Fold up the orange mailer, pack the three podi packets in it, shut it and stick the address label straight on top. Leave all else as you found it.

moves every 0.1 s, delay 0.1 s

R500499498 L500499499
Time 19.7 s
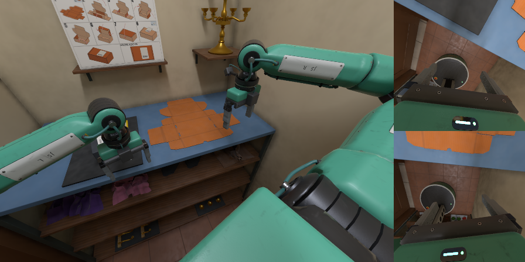C540 R539579360501600500581500559110e625532326 L446606325500600499580501560110e378568265 E463540

R500498498 L500498499
R500495499e499495501 L500495498e501497500
R500491499e499491501 L500491498e500493500
R500487498e499487501 L500488498e500488500
R500484498e499484500 L500485499e501485501
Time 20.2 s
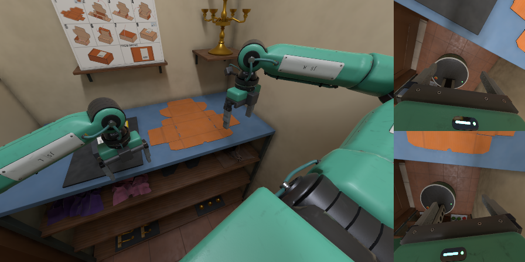C540 R539579360500600500581500559110e625532326 L446605325500600499580501560110e378568265 E463540

R500480498e499480500 L500480499e501482501
R500477498e499477500 L500477499e501480501
R500473498e499475500 L500473498e501477501
R500474499e499476500 L500474498e501477501
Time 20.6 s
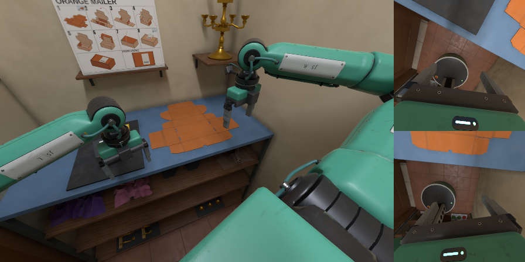C540 R539578359501600500580500559110e625532326 L446605326500600499580501560110e378568265 E463540

R500479499e499479501 L499479498e500480500
R500481498e499480501 L499482499e500482500
R500480498e499479501 L500480499e501481500
R500478498e499478501 L500478499e501479501
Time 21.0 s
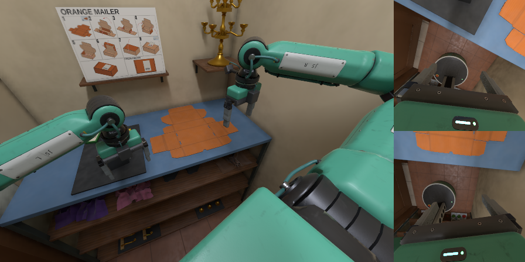C540 R539577360500600500580500559110e625531326 L445604325500600499580501560110e378567265 E463540

R500477498e499478501 L500478498e501479500
R500477498e499477500 L500477498e500479500
R500479498e499479501 L500479498e501481500
R500479498e499478501 L499479499e501480500
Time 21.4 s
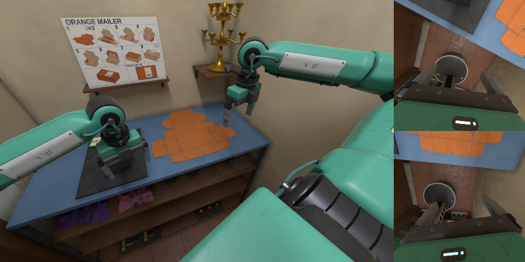C540 R539577360500600500580500559110e625531326 L446604325500600499580501560110e378567265 E463540

R500477498e499477501 L500478499e501479501
R500477499e499476500 L500477498e501478501
R500478498e499478500 L500478498e501480501
R500480498e499480501 L499481498e500482500
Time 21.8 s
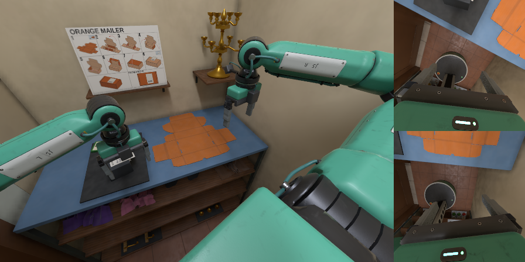C540 R539577360500600500580500559110e625531326 L446604325500600499580501560110e378567265 E463540

R500480498e499480501 L500480499e501481500
R500480499e499479501 L500480498e501480501
R500479498e499478501 L500479498e501480501
R501477498e499477501 L500477498e501479500
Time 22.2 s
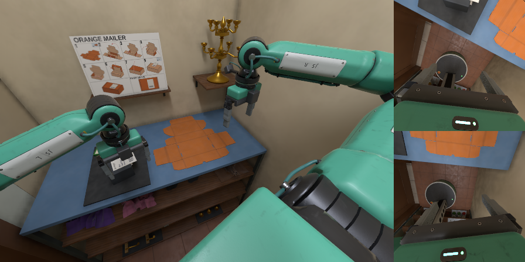C540 R539577360500600500580500559110e625531326 L446604325500600499580501560110e378567265 E463540

R500475498e499476500 L500475499e501477501
R500478498e499478501 L500479498e501480501
R500479498e499478501 L499480498e501481500
R500477498e499477501 L499477499e500479500
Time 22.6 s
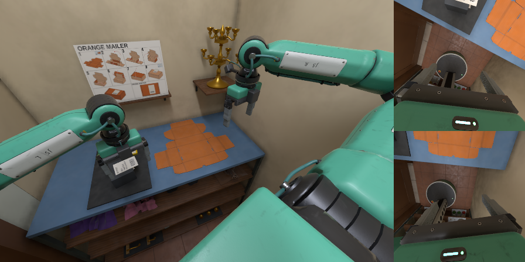C540 R539577360500600500580500559110e625531326 L446604325500600499580501560110e378567265 E463540

R500478498e499478501 L500478499e501479501
R500479498e499478501 L500479498e501480501
R500479498e499477501 L500479498e501480500
R500477498e499476501 L500477498e500478500
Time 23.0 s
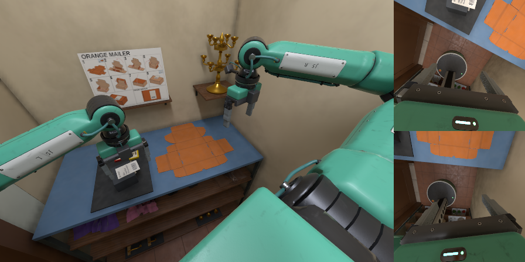C540 R539577360500600500581500559110e625531326 L446604325500600499580501560110e378567265 E463540

R500475498e499475500 L500475498e501477501
R500477498e499477500 L500477498e501478501
R500480498e499480501 L500480498e501481501
R500479498e499479501 L500480498e501481500
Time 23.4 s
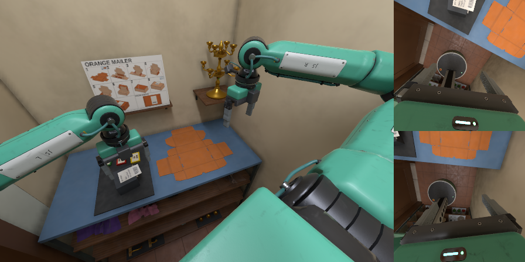C540 R539577360500600500580500559110e625531326 L446604325500600499580501560110e378567265 E463540

R500479498e499478501 L499480498e501481500
R500479498e499478501 L499480498e500480500
R500481498e499480501 L500481498e501481500
R500485498e500483502 L500484498e501484501
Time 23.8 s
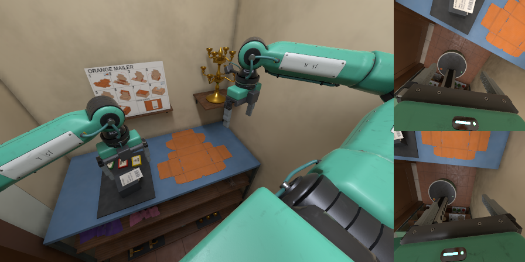C540 R539577359500600500580500559110e625531326 L445604325500600499580501560110e378567264 E463540

R501489498e500487502 L500489498e501488501
R501493498 L500493499
hold
hold
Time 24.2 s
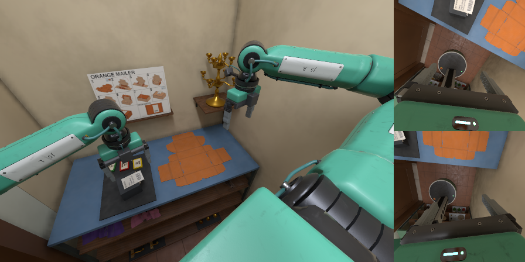C540 R539579360500600500581500559110e625533326 L446606325500600499580501560110e378569264 E463539

hold
hold
B502500500
B510501500
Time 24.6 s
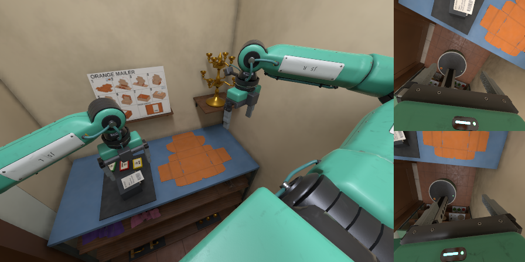C540 R539579359500600500581500559110e625533326 L446606325500600499580501560110e378568264 E463540

B522502500
B535504500
B542504500
L495502502 B543504500
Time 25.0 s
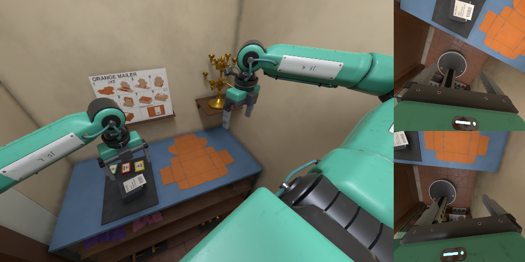C540 R538579360500600500580500559110e625532326 L445605326499600499580501560110e378569264 E463540

R498499499 B539504501
B529503500
B514502500
hold
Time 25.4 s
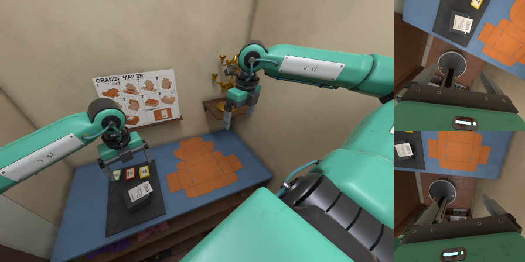C540 R539579359501600499581500559110e628533323 L447606324500600498580501560110e380568261 E463540

hold
hold
hold
hold
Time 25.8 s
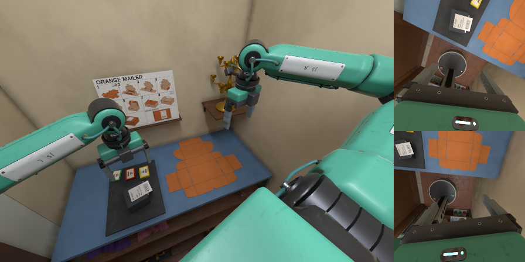C540 R538578360500600500580500559110e624533327 L445605325499600499580501560110e377568266 E463540

hold
hold
hold
hold
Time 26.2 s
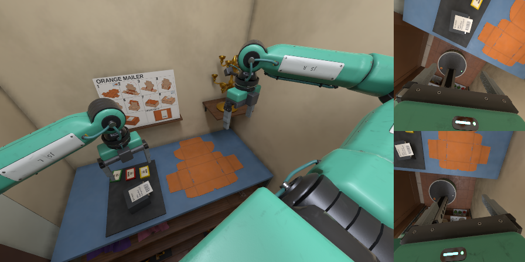C540 R539579359501600500581500559110e626532325 L446606325500600499580501560110e378568264 E463540

hold
hold
L500501499500499499500
L506501498500498496500
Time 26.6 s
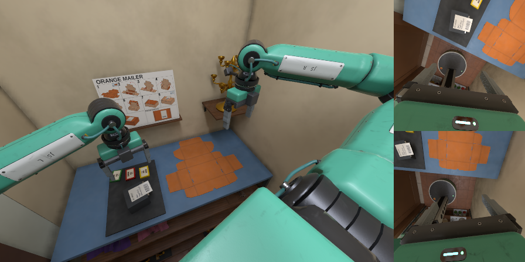C540 R539579360500600500580500559110e625532326 L445606325500600499580501560110e378568265 E463540

L513502497500497493500e501506500
L519502495499496490500e501507500
L524502495498494487500e500508499
L529502494497492483500e501512499
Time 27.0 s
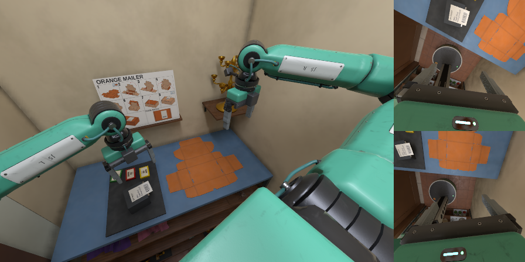C540 R539579359500600500581500559110e625532326 L452607324511599498577493564110e378570264 E463540

L533500494496490480500e501515498
L538497493495487477500e501518497
L542492493493485475500e502521497
L545487493490484472500e503522497
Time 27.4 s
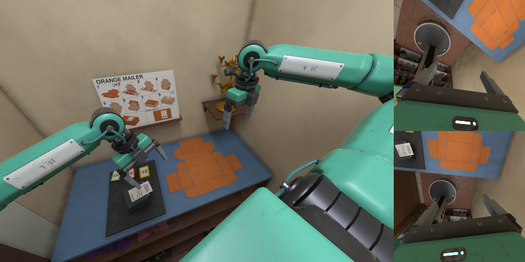C540 R539579359501600500581500559110e625532326 L466607323540592496560477576110e378576263 E463540

L546480494487482469500e503523496
L545473495483480467500e502524494
L541466498479479465500e503527493
L535459502476478463500e504529492
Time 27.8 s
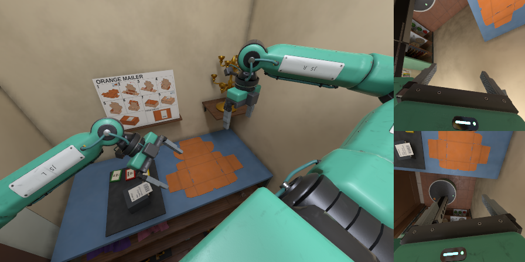C540 R539579359500600500580500559110e625532326 L485598321576565495526476594110e379585261 E463540

L527454506471478461500e505531490
L518450512467478460500e506532489
L506449519463478459500e507532488
L494451525458479457500e507534486
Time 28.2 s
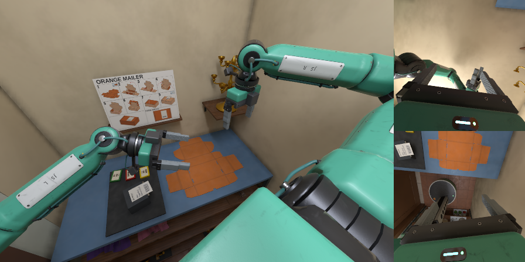C540 R539579359501600500581500559110e625532326 L496579326599516507491516598110e380596258 E463540

L481457531456481455500e509535485
L469467538453483454500e511535484
L458479542450484452500e512535483
L451495543449486451500e513535482
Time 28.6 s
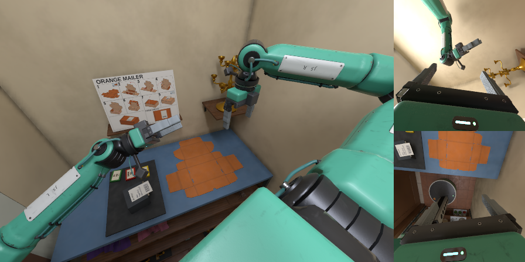C540 R539579360500600500580500559110e625532326 L487564341587470539498577564110e383609252 E463540

L447512542449487450500
L447528539450488451500
L451543533451489452500
L459553525453489454500
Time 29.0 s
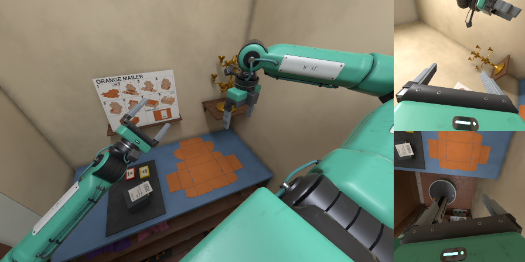C540 R539579360500600500580500559110e625532326 L466571358551465578553585504110e387621244 E463540

L468561517455488457500e516521489
L477563509458488462500e514516493
L483562501461487467500e513512496
L485563495462486472500e513511498
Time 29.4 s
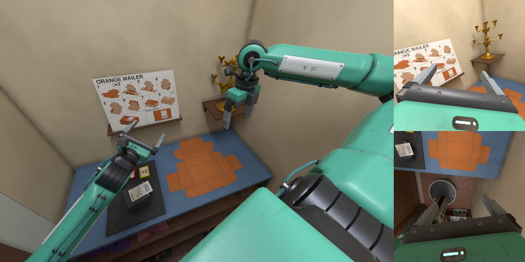C540 R539579360500600500581500559110e625532326 L454596365524500597592533477110e393630239 E463540

L486559489465484478500e512509500
L486558484467483482500e512508501
L485555479469483485500e511507500
L484552475471482488500e510507499
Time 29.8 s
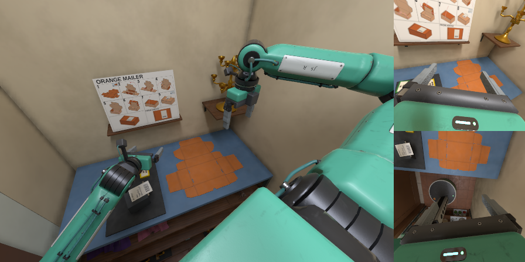C540 R539579360501600500580500559110e625532326 L448621360509542590600494493110e398635238 E463540

L484549471472482490500e510507499
L485545468473482491500e510507499
L486540466475483493500
L489534465477485495500
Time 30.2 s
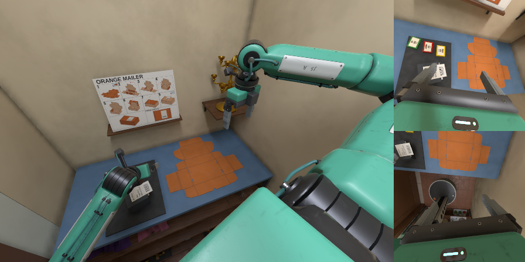C540 R539579360500600500580500559110e625532326 L442641348497573568595482524110e402638236 E463540

L490529465479486496500
L492524465480486497500
L493520468482488498500
L495516470484489498500e504502501
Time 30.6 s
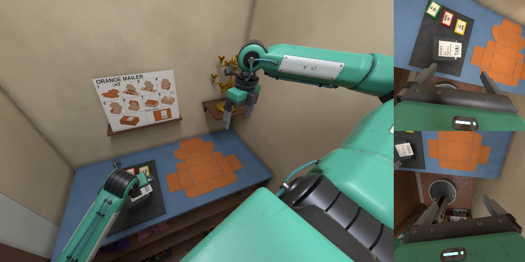C540 R539579360501600500580500559110e625532326 L438653334490590542587488547110e406641235 E463540

L496512474486491499500
L496509477488492499500
L497507480490494499500
L498505484493496500500
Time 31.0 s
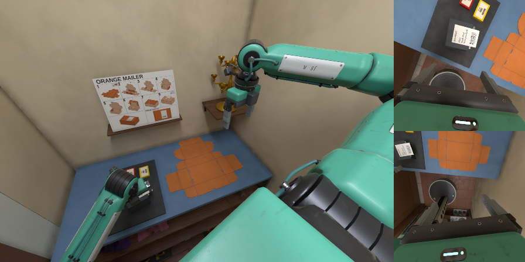C540 R539579360501600500580500559110e625532326 L437658324488597523580496559110e408642234 E463540

L499503488495497500500
L499501493497498500500
hold
L500499498
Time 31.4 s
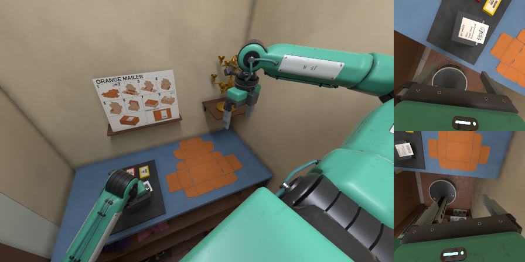C540 R539579360500600500580500559110e625532326 L436659321487598516578500562110e409643234 E463540

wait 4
L499499498
L499498498
hold
hold
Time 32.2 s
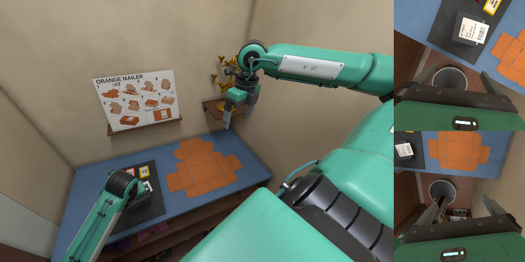C540 R539579360500600500580500559110e625532326 L436659320487598516578500562110e409643234 E463540

L500499498
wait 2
R498500497500500501500
R494502496499501503500
R490504495497503505500e501503502
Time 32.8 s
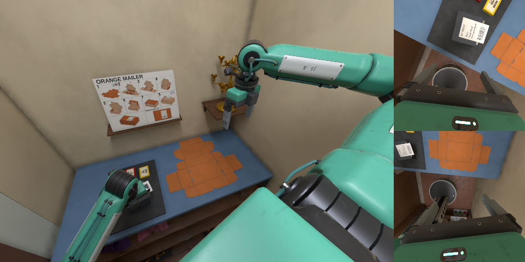C540 R538579359499600500581501559110e625532326 L436659320487598516578500562110e409643234 E463540

R486506494496504508500e500504502
R481507492495505510500e501507503
R476507490494506513500e500511504
R472507489492507515500e501513504
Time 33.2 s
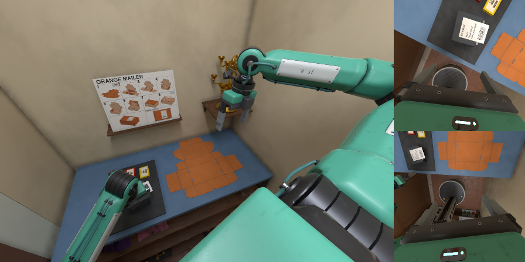C540 R531582358487599494583514554110e625535327 L436659320487598516578500562110e409643234 E463540

R468507488491509517500e501515504
R465505487489511519500e500518505
R462502486486513520500e501519505
R459499486484515521500e500521506
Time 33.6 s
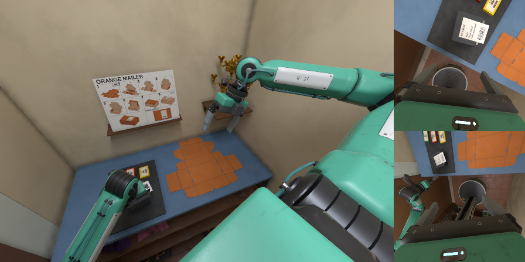C540 R518585353462591484583541538110e626540329 L436659320487598516578500562110e409643234 E463540

R458495488481517523500e500523505
R458491491479518524500e500527505
R458486494476520524500e500527505
R460484499474522523500e497529506
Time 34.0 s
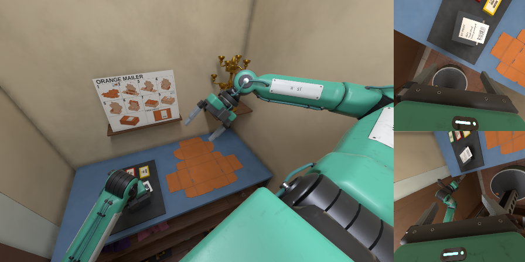C540 R501583350431568475569572503110e626549331 L436659320487598516578500562110e409643234 E463540

R463481504471524523500e498530506
R467480511468525523500e497531504
R471481517465526523500
R477485524463527522500
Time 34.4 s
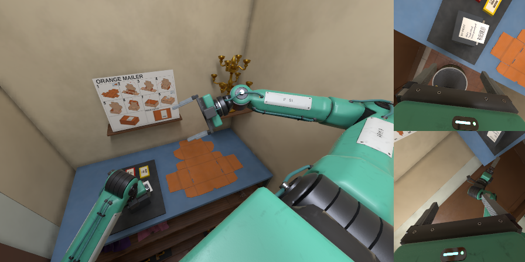C540 R486576354407532483536579451110e625560332 L436659320487598516578500562110e409643234 E463540

R483490530461527521500
R489497535460527519500
R495506539458528518500
R501513539456528518500
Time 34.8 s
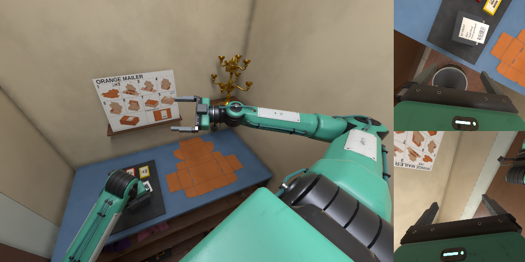C540 R480574367401501513489542410110e623573333 L436659320487598516578500562110e409643234 E463540

R505515537454528519500
R509509533452526522500
R511498529451525527500e486533502
R513490522451523531500e483529504
